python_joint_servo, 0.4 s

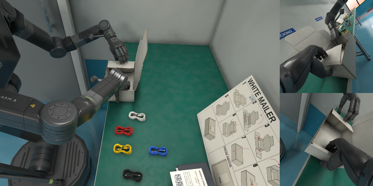R joints 77 19 -94 76 93 -47 -27, 499 25 819, -1 -6 -100, 19 98 -6, 38, tips 15 20 124, 21 73 125, 4 73 125, -13 73 121, -28 75 109. L joints 27 25 6 82 85 -84 -69, 518 234 884, 25 -46 -85, -31 80 -52, 51, tips 16 -14 124, 20 -81 125, 4 -81 125, -12 -81 121, -27 -83 111. Torso joints 292. Base. Camera 490 -650 1533, 12 69 -71, 99 -13 4
right.servo_j([1.346, 0.334, -1.640, 1.331, 1.620, -0.822, -0.473])
right.gripper.move(0.038)
right.move_thumb(0.015, 0.020, 0.124)
right.move_index(0.021, 0.073, 0.125)
right.move_middle(0.004, 0.073, 0.125)
right.move_ring(-0.013, 0.073, 0.121)
right.move_little(-0.028, 0.075, 0.109)
left.servo_j([0.478, 0.428, 0.097, 1.436, 1.488, -1.463, -1.202])
left.gripper.move(0.051)
left.move_thumb(0.016, -0.014, 0.124)
left.move_index(0.020, -0.081, 0.125)
left.move_middle(0.004, -0.081, 0.125)
left.move_ring(-0.012, -0.081, 0.121)
left.move_little(-0.027, -0.083, 0.111)
torso.move(0.292)
base.move(0.000, 0.000, 0.000)

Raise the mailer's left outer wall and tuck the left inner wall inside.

right.servo_j([1.340, 0.325, -1.657, 1.322, 1.605, -0.824, -0.467])
right.gripper.move(0.042)
right.move_index(0.021, 0.081, 0.127)
left.servo_j([0.524, 0.462, -0.048, 1.460, 1.359, -1.487, -1.387])
left.gripper.move(0.044)
left.move_thumb(0.015, -0.020, 0.124)
left.move_index(0.021, -0.079, 0.125)
left.move_middle(0.005, -0.079, 0.125)
left.move_ring(-0.012, -0.073, 0.122)
left.move_little(-0.028, -0.091, 0.109)
